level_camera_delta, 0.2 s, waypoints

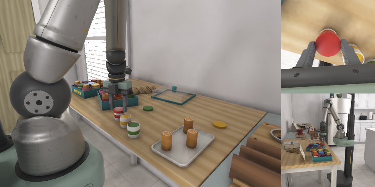R -95 287 671, 1 100 0, 92 0 -38, 49. Base. Camera 339, 0 31 95, 100 1 0

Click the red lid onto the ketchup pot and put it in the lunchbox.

R503470511500499500490 B500501500
